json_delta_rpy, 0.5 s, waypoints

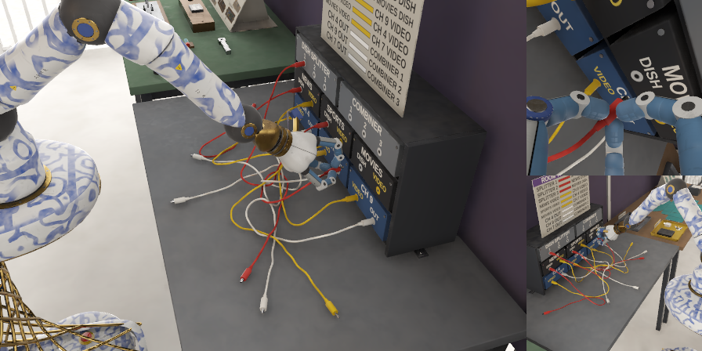R 724 -154 959, 79 -1 -61, 30 -86 40, 10, tips 0 -14 132, 10 5 131, -11 7 133. Base. Camera 315 -970 1628, 23 76 -60, 96 -30 -1

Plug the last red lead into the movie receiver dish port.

{"arm": {"position": {"x": 18.3, "y": 0.0, "z": -8.4}, "rotation": {"roll": 0.2, "pitch": -0.9, "yaw": -0.1}, "grip": 0.00, "thumb": {"thumb_x": 0.0, "thumb_y": 5.4, "thumb_z": -4.0}, "index": {"index_x": 0.4, "index_y": 0.0, "index_z": 0.8}, "middle": {"middle_x": 6.5, "middle_y": -7.4, "middle_z": -6.5}}}
